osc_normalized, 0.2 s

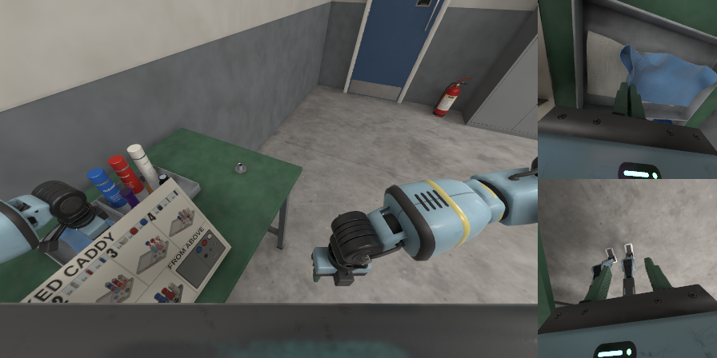R 274 -153 103, 1 1 -100, 1 -100 -1, 58. L 394 506 73, 5 13 -99, 43 89 14, 3. Base. Head 0 46. Camera 94 0 642, 70 0 -72, 0 -100 0

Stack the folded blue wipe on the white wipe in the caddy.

[0.000, 0.000, 0.000, 0.000, 0.000, 0.000, -0.06, -0.032, -0.078, -0.087, -0.016, 0.014, 0.000, 0.99, 0.000, 0.000, 0.000, 0.000, 0.000]
